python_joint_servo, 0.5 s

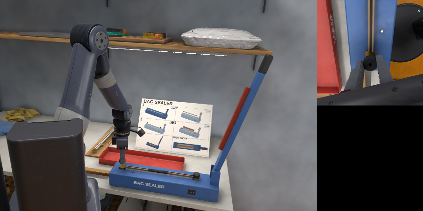R joints 46 28 118 -1 35 -125, 272 -224 117, -1 0 -100, -98 18 1, 26. Torso joints 542. Base. Camera -655 -75 685, 90 -30 -32, -30 -95 5
arm.servo_j([0.808, 0.481, 2.053, -0.014, 0.615, -2.186])
arm.gripper.move(0.026)
torso.move(0.542)
base.move(0.000, 0.000, 0.000)

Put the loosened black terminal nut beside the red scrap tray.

arm.servo_j([0.956, 0.543, 1.838, -0.006, 0.767, -1.925])
arm.gripper.move(0.000)
